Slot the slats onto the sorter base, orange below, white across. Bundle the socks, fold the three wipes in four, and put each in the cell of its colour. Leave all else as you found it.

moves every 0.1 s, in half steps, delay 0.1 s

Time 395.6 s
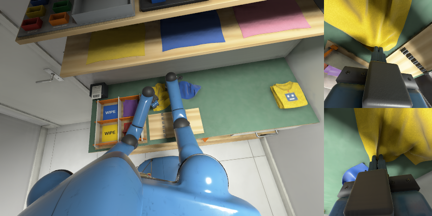C566 R491760385500600501420500560007e503707306 L456755358500600500561500420002e427712286

R500512498
hold
hold
R500510498
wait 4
R500512498
hold
hold
R500510498
hold
hold
hold
R500512498
hold
hold
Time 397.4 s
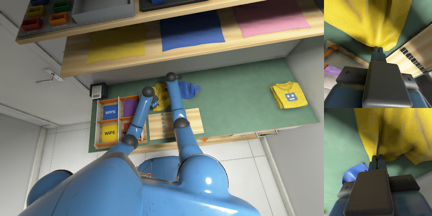C566 R491760385500600501420500560007e503707306 L456755358500600500561500420002e427712286

R500510498
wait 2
R500502500
R500502498
R500504498500500502495
hold
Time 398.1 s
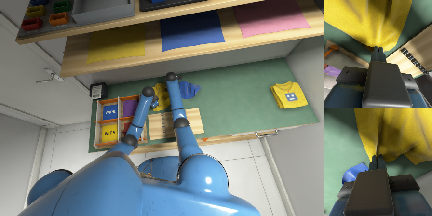C566 R491760385500600500420500560006e504707306 L456755358500600500561500420002e427712286

hold
hold
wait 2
R500500498 L500498500
R500490498e500488500 L500488500e500488500
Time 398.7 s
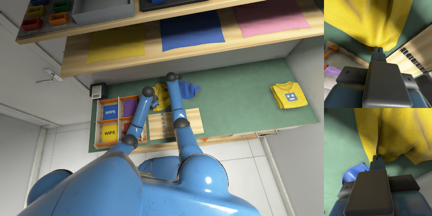C566 R491760385500600500420499560003e504707306 L456755358500600500561500420002e427712286

R500476498e500472500 L500474500e500474500
R500462500e500460502 L500462500e500462500
R500452498e500458502 L500454498e500460500
R500446498e498458502 L500446498e502458500
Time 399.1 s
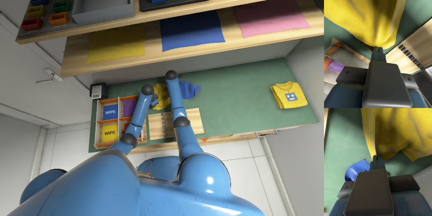C566 R492751385500600500420500560003e504700306 L456746358500600500561500420002e427705286

R500454500e498458502 L500452500e500458500
R500460500e498458502 L500460500e500460500
R500462500e498458500 L500462500e500460500
R500456500e498458500 L500456500e500460500
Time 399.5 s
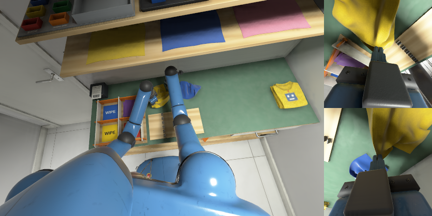C566 R492743385500600500420500560003e504690306 L456737358500600500561500420002e427696286

R498456500e498458502 L500456500e500460500
R498458500e498460500 L500460500e500460500
R500462498e500460500 L500462500e500462498
R500462500e500460500 L500462500e500462498
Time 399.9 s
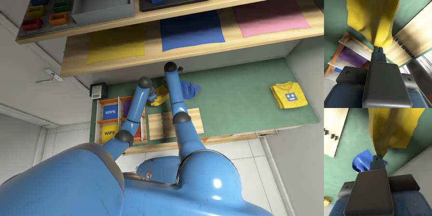C566 R491732385500600500420500560003e504681306 L456727359500600500561500420002e427687286

R500462500e500460500 L500462498e500462498
R500460500e500460500 L500460498e500462498
R500462498e500460500 L500462500e500462498
R500472498e500460500 L500472500e498462498
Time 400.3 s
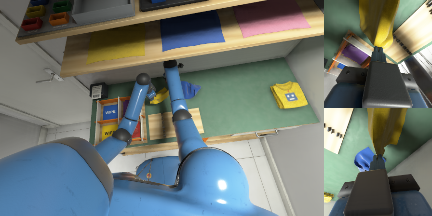C566 R491725385500600500420500560003e504673306 L456720358500600500561500420002e427678286

R500486500e500474500 L500486500e498476498
R500496500
hold
L500498500
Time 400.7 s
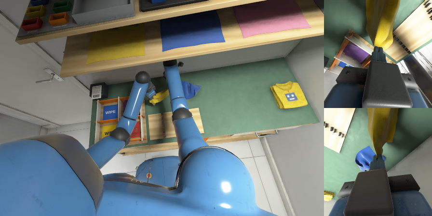C566 R491723385500600500420500560003e504669306 L456718358500600500561500420002e427675286

hold
hold
hold
R498494500502502500500 L496496499504500503500
R496488501504506503500 L491492503506502503500
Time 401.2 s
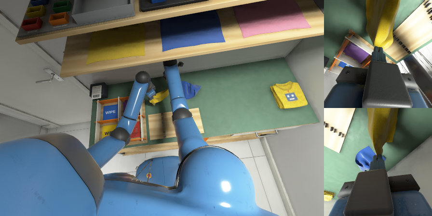C566 R491723385500600500420499560003e504670305 L456718358500600500561500420002e427675285

R493482503507512507500 L487486504507504505500
R493478503509516509500 L481482505511504508500
R491472503513518510500 L479480507513504508500
R489468504514520512500 L476478509515506510500
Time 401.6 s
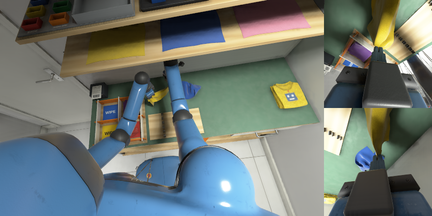C566 R490718385494599508428490568003e505672302 L452714360495599509558510419002e426677283

R489468506512522512500 L476478509515508510500
R489468506512522512500 L476478509517508511500
R489468504514522512500 L476476511517506511500
R489466504514520512500 L476476509515506510500
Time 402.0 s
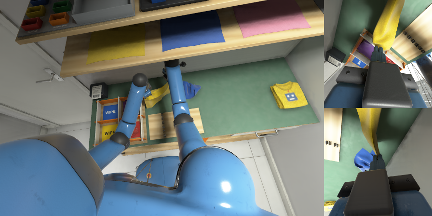C566 R487712387488598518440478577003e505676299 L448710362489597520552523418002e425679280

R489468504514520512500 L476476511515506510500
R489470504514520512500 L476476511517508511500
R491472503519516511500 L476476513521510511500
R491474503521514511500 L478476515523510512500
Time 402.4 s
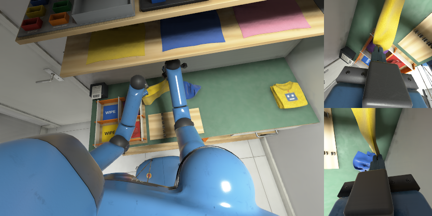C566 R485705388483593532454464581003e506679294 L442705364483593532545536419002e424682277

R492476501523512512500 L478476515523512512500
R492476501523512510500 L479474517523512512500
R494478501521512509500 L480476515521510511500
R494480501519510509500 L484480514519510509500
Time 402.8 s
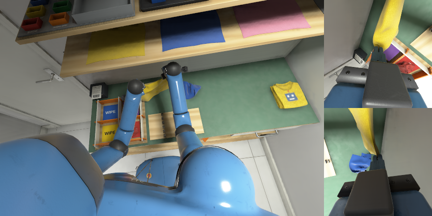C566 R483699388479584550467446577003e506683287 L437699368478584550533555423002e422684272

R496486499513506506500 L488486510515508506500
R496490499510504503500 L491490507510504503500
R498494500506502503500 L495496503504502503500
L498498500
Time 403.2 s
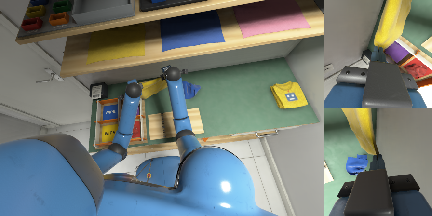C566 R482697388479579557471439574003e507685283 L435697370478579557528561426002e421686270

hold
hold
L500500500
hold
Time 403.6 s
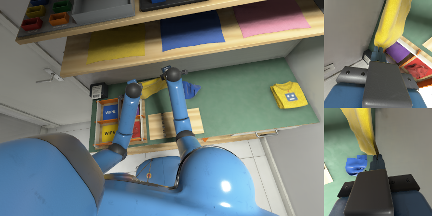C566 R483697388478579557472439574003e507685283 L435697370478579557528562426002e421686270

hold
hold
hold
hold
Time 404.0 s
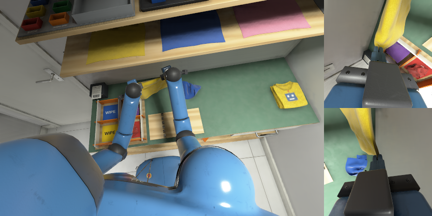C566 R483697388478579557472439574003e507685283 L435697370478579557528562426002e421686270

hold
hold
hold
hold
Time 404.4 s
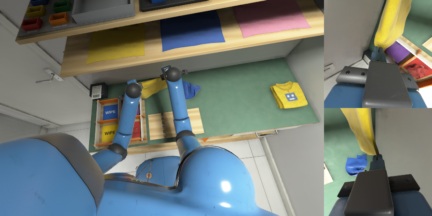C566 R483697388478579557472439574003e507685283 L435697370478579557528562426002e421686270

hold
hold
hold
hold
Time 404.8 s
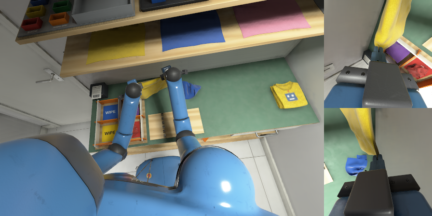C566 R483697388478579557472439574003e507685283 L435697370478579557528562426002e421686270

hold
hold
hold
hold
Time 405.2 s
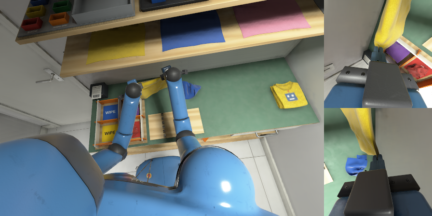C566 R483697388478579557472439574003e507685283 L435697370478579557528562426002e421686270

hold
hold
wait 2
B500497500
B500491500
